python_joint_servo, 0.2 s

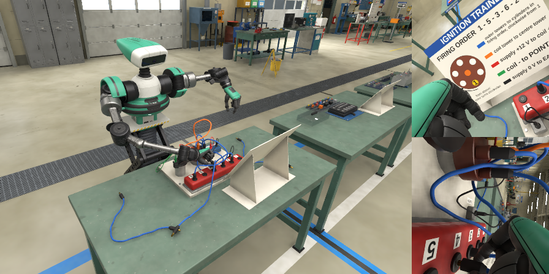R joints 70 18 -76 61 125 -51 -135, 578 92 113, 52 57 -64, -71 70 4, 2, tips 13 35 125, 16 59 126, 7 45 62, -10 43 55, -22 42 50. L joints 110 86 -84 125 76 -81 47, 442 328 325, 0 -1 -100, -99 -14 0, 16, tips 15 -25 124, 15 -68 125, 7 -44 74, -10 -41 66, -21 -39 60. Torso joints 286. Base. Camera 1432 -683 917, -67 56 -48, 63 78 4
right.servo_j([1.221, 0.308, -1.331, 1.065, 2.175, -0.890, -2.364])
right.gripper.move(0.002)
right.move_thumb(0.013, 0.035, 0.125)
right.move_index(0.016, 0.059, 0.126)
right.move_middle(0.007, 0.045, 0.062)
right.move_ring(-0.010, 0.043, 0.055)
right.move_little(-0.022, 0.042, 0.050)
left.servo_j([1.918, 1.505, -1.473, 2.178, 1.327, -1.407, 0.826])
left.gripper.move(0.016)
left.move_thumb(0.015, -0.025, 0.124)
left.move_index(0.015, -0.068, 0.125)
left.move_middle(0.007, -0.044, 0.074)
left.move_ring(-0.010, -0.041, 0.066)
left.move_little(-0.021, -0.039, 0.060)
torso.move(0.286)
base.move(0.000, 0.000, 0.000)

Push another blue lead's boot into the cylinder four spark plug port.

right.servo_j([1.219, 0.308, -1.332, 1.065, 2.173, -0.886, -2.363])
right.gripper.move(0.000)
right.move_thumb(0.018, 0.061, 0.114)
right.move_index(0.021, 0.031, 0.113)
right.move_middle(0.007, 0.045, 0.063)
right.move_little(-0.022, 0.042, 0.051)
left.servo_j([1.918, 1.503, -1.473, 2.177, 1.327, -1.408, 0.826])
left.move_little(-0.021, -0.039, 0.059)
